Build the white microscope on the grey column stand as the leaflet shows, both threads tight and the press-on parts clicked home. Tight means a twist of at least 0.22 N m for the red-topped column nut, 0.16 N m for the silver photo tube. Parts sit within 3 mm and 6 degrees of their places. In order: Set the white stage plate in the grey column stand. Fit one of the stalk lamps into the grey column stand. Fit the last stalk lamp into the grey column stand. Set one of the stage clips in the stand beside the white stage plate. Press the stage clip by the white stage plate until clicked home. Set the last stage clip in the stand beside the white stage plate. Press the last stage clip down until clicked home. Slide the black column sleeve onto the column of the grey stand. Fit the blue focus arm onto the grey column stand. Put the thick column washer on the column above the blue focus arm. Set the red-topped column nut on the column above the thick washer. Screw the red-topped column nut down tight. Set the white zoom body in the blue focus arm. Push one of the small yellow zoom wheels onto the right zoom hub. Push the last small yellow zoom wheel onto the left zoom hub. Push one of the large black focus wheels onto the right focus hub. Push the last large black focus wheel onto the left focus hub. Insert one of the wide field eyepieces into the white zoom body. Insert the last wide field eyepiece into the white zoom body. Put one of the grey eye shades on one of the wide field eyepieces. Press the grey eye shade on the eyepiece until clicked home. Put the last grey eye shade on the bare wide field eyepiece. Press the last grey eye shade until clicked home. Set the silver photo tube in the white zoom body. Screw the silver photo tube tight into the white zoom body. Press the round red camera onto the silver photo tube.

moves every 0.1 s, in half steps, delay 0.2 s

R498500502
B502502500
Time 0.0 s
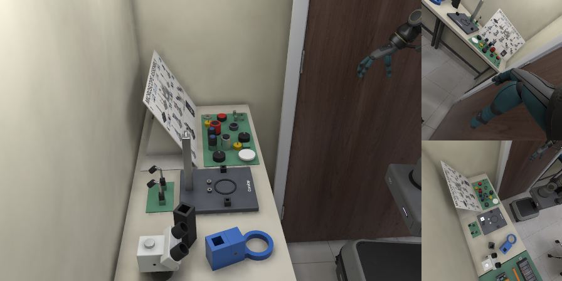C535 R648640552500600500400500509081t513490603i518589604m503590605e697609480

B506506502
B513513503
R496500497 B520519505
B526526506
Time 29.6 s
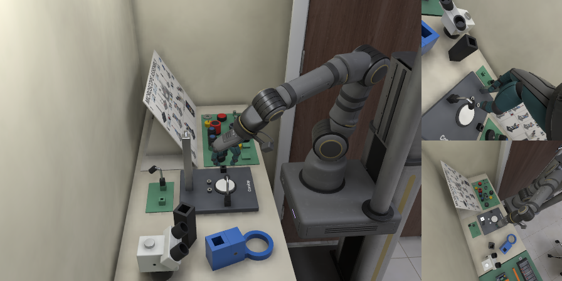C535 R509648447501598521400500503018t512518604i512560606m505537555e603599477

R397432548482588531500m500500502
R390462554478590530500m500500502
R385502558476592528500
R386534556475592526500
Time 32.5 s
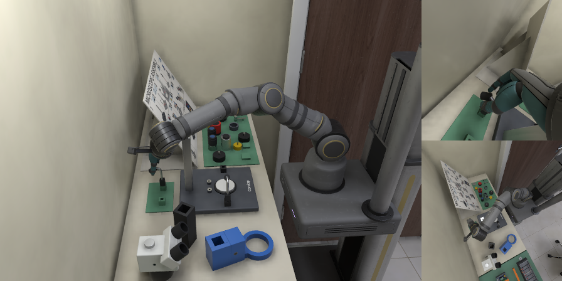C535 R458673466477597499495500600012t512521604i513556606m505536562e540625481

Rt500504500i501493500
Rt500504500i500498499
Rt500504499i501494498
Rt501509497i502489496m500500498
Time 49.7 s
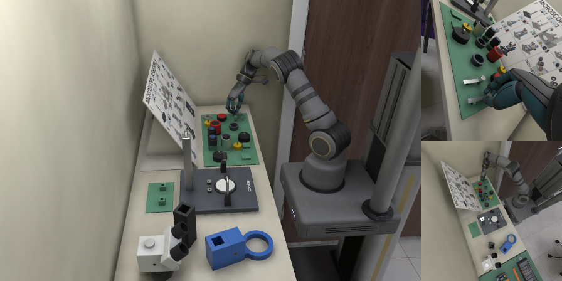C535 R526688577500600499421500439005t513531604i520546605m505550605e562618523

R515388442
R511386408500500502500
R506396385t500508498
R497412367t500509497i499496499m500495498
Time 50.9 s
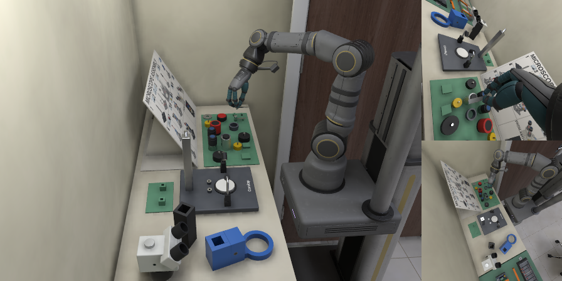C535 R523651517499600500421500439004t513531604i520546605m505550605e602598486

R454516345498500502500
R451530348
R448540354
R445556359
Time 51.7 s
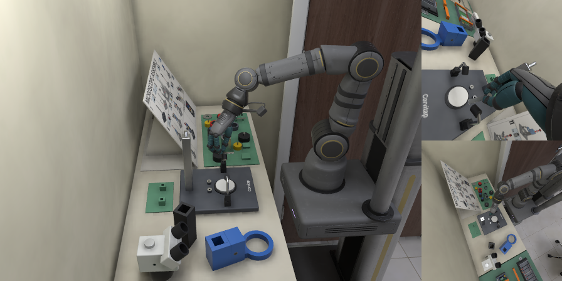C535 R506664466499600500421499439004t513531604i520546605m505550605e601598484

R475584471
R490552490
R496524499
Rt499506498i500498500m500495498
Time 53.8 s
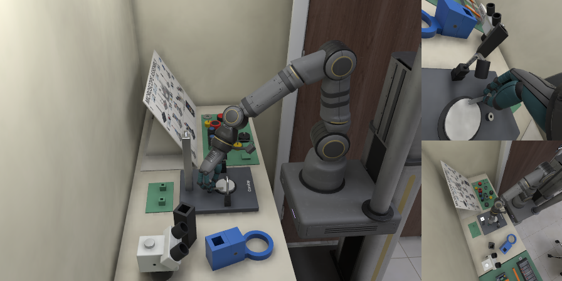C535 R501684458498600498423498436005t512531604i520546605m506550605e586598485

Rt501508498i499497499
hold
Rm499494497
R498500500
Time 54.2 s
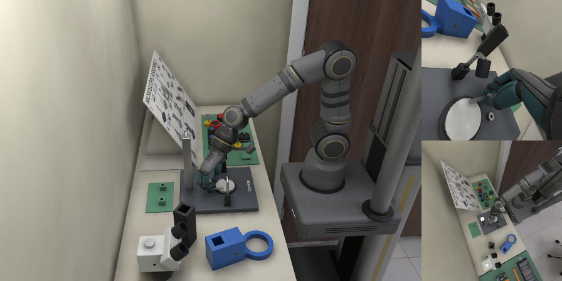C535 R501684458498600498423498436005t513531604i520546605m506550606e586598485

hold
Rt500506498i499498499m500496498
Rt500502500i500499500m500499500
R500498502t500499500i500501500m500501500
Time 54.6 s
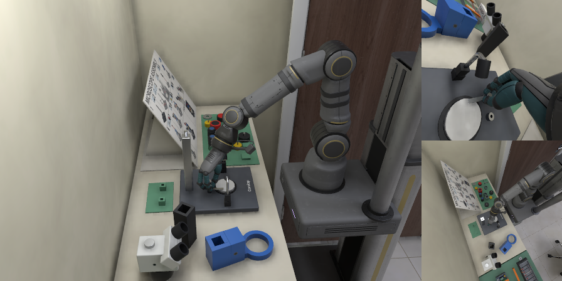C535 R501684458499600498423498436005t513531604i520546606m505550605e586598485

Rt500499500i500501500m500502500
Rt500498500i500502500m500502500
Rt500498500i500503500m500503500
Rt500497500i500504500m500503500
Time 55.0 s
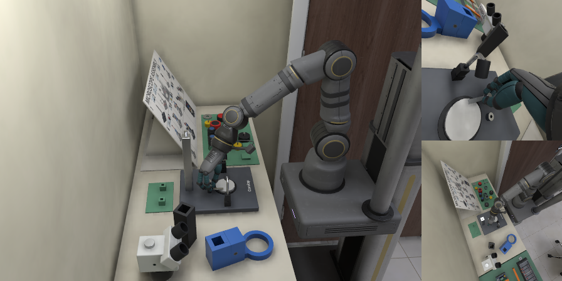C535 R501684458499600498423498436008t513529605i520547606m505552605e586598485

Rt500498500m500502500
Ri500504500m500499500
hold
hold
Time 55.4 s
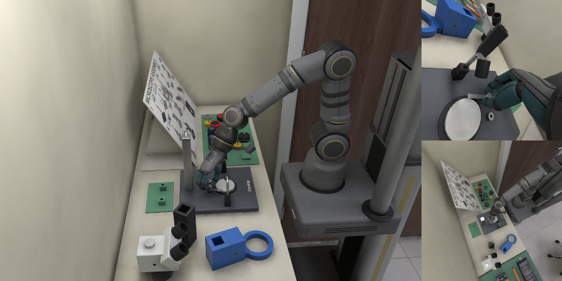C535 R501684458499600498423498436014t512527605i520551606m505555605e586598485

Rt500499500
R498498500
R498494500
R500488500
R500486502
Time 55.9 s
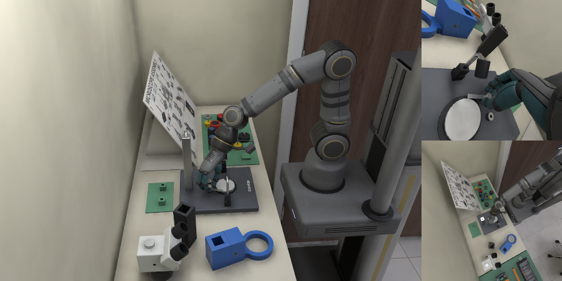C535 R500684458499600498423498436015t512526605i520553606m505553605e586598485

R500486502
R498488502500498500500
R496490499500492500500
R494492497500488500500
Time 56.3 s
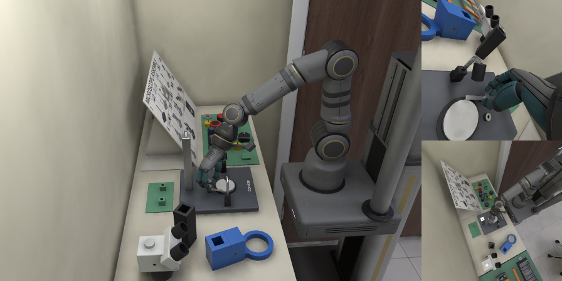C535 R500682458498600498423498436015t512526605i520553606m505553605e588598485

R493494495500486500500
R493496495500484500500
R493498495500482500500
R493500495500482500500
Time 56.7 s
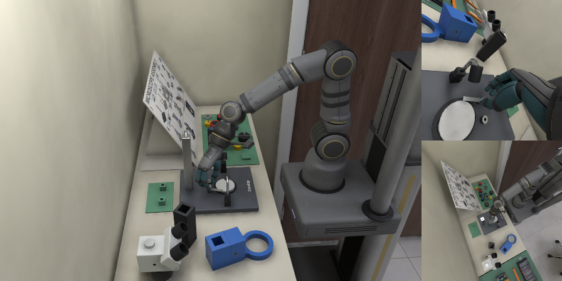C535 R500680457499600498429498430015t512526605i520553606m505553605e586598485

R493500495500482500500
R493500495500482500500
R493500497500482500500
R494502497500486500500
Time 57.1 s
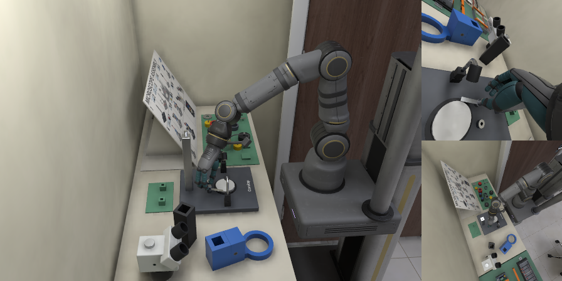C535 R498681456499600498438498421015t512526605i520553606m505553605e582598485

R498506500
R498508500
R500508500
R500508500
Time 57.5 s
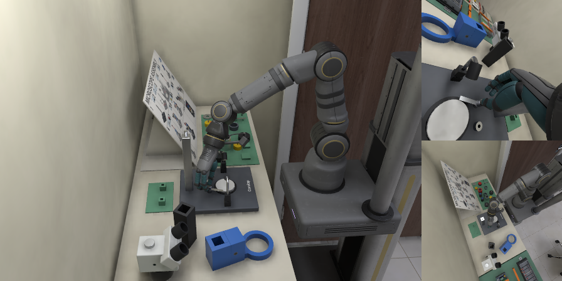C535 R498681456499600498442498419015t512526605i520553606m505553605e580599485

hold
R498500500
hold
hold
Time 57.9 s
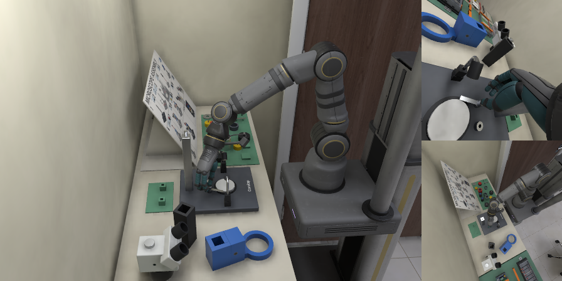C535 R498681456499600499442498419015t513526604i520553606m505553605e580599485

R500500502
hold
hold
hold
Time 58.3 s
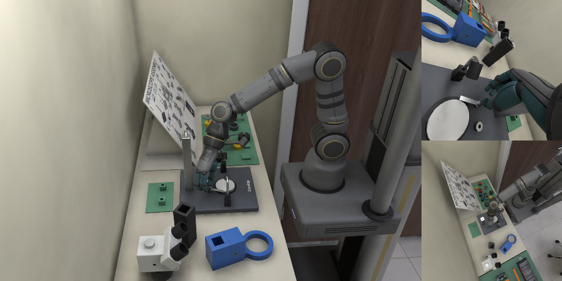C535 R498681456499600498442498419015t513526605i520553606m505553605e580599485

hold
R500502500500498500500
R500502500500490500500
R500502498500480500500
R500502500500472500500
R502502500500470500500
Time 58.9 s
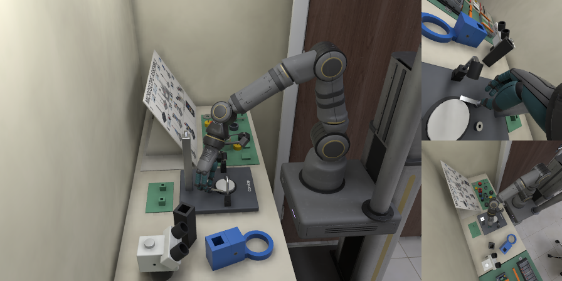C535 R498681455499600498446498416015t513526604i520553606m505553605e579599485

R502502500500468500500
R502502500500470500500
R500502500498480500500
R500502500
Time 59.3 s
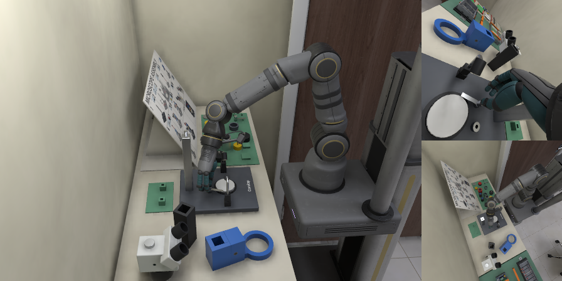C535 R499681455499600498461498408015t513526604i520553606m505553605e576600486

hold
hold
R500502500500490500500
R502502500500480500500
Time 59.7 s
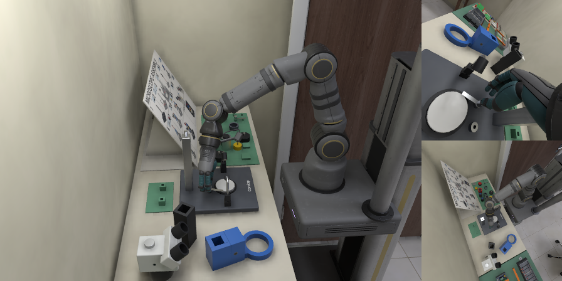C535 R499681455499600498467498406015t513526604i520553606m505553605e575600486

R502502500500474500500
R502502500500472500500
R502502500500472500500
R502502500500474500500
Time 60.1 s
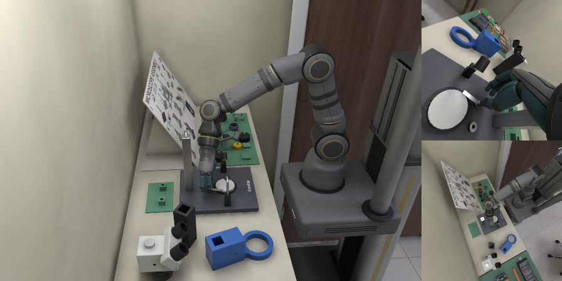C535 R499681455500600498479498402014t513526604i520553606m505553605e572601486

R502502500500482500500
hold
hold
Rt499498500
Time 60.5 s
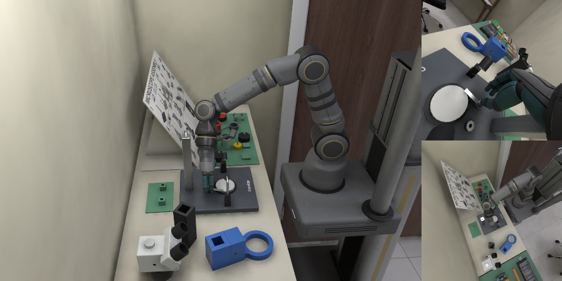C535 R500681455500600498491498400014t513526604i520553606m505553605e570602486

hold
R500502502500498500500
R500502502500488500500
R502502500500476500500
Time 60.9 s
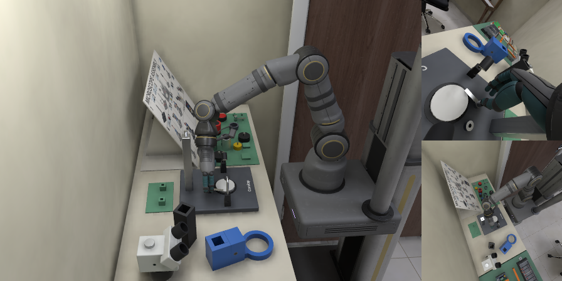C535 R500681455500600498492498400015t513526604i520553606m505553605e569602486

R502502500500468500500
R504502501500466498500
R502502502500476498500t499499501
hold
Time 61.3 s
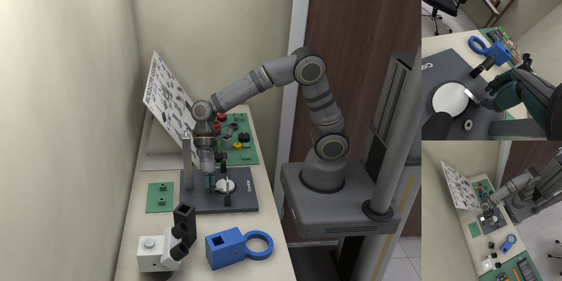C535 R500681455500600498508498400015t513526604i520553606m505553605e566603487

hold
hold
hold
R500502502500494500500
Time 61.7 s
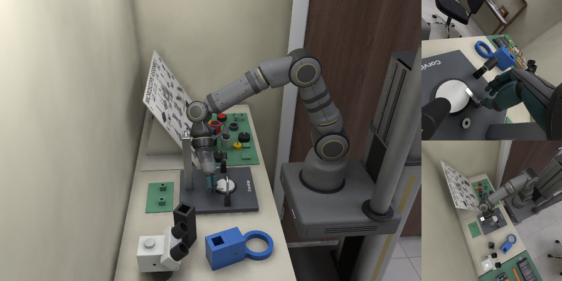C535 R501681455501600498513498401014t513526605i520553606m505553605e565604487

R500502502500490500500
Rt500498500
hold
Rt500497500
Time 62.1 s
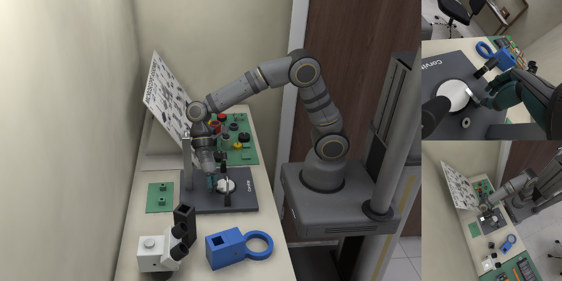C535 R501681455501600499517498401014t513526605i520553606m505553605e564604487

hold
hold
Rt499498501
hold
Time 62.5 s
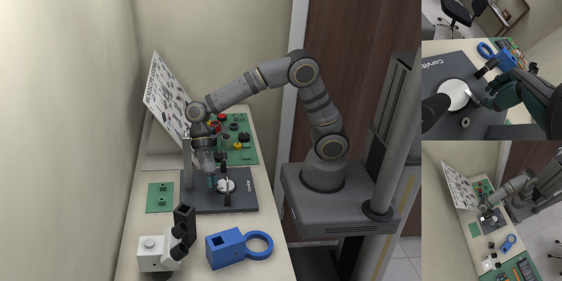C535 R501681455501600498518498402015t513526604i520553606m505553605e564604487

hold
R500504502
R500508502
R500512502
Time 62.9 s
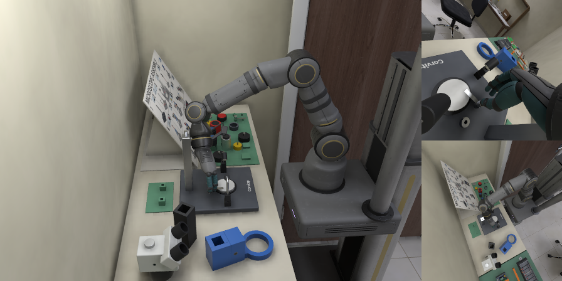C535 R501681455501600498518498402015t513526605i520553606m505553605e564604487

R498514500
R498518500
R498518500t499497500
R498500500500500500500
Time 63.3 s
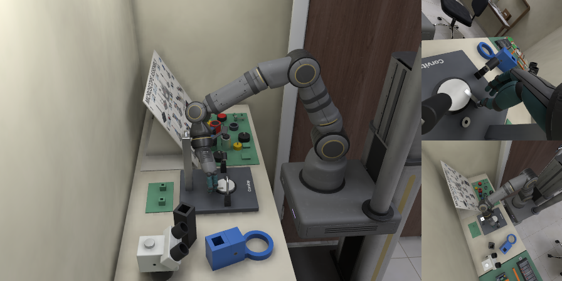C535 R501682455500600499518499402014t513526605i520553606m505553605e564604487

hold
R498500500498500500500
R500500502
hold
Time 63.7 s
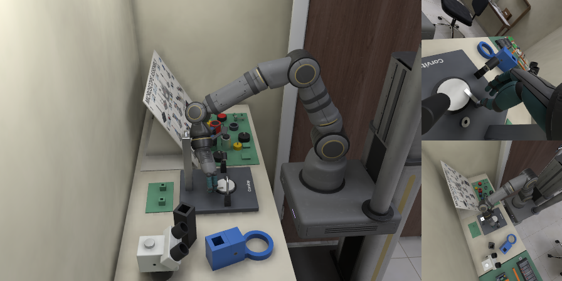C535 R500682455500600499518499402015t513525604i520553606m505553605e564604487

hold
R500494502
R500486502
R501462506498502500500t500500501
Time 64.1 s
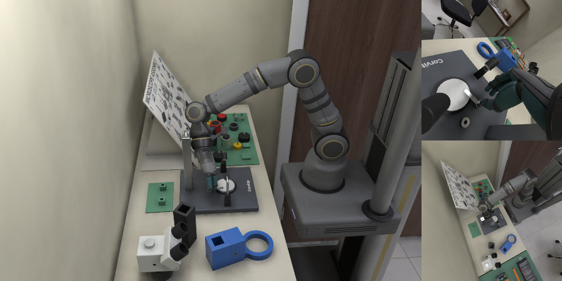C535 R501681455501600498518498402017t512524605i520553606m505553605e564604487

R503438517500508500500t501501500
R511416549500516500500t501502500
R519410583500524500500t501499500i500502500m500502500
R527418615500528500500t500497500i500504500m500504500
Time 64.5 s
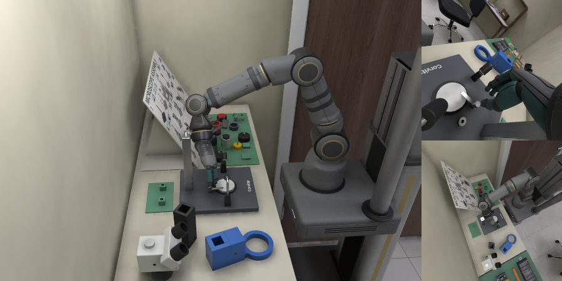C535 R501672458500600498514498401016t512525605i520553606m505553605e569602487

R530432632500528498500
R532450642500528498500
R533464649500528498500
R534476651502528498500
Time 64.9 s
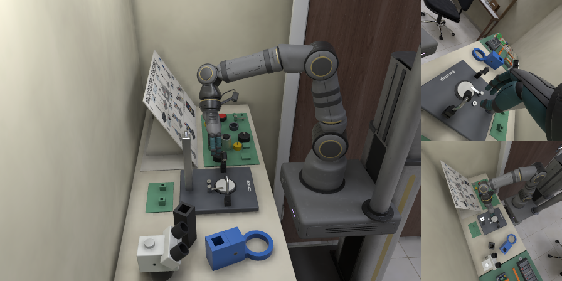C535 R507659483500600498494498400022t512522605i520557606m505557605e579599489

R536484653502528498500
R536494653502528498500
R534502653500528498500
R534510653502526498500
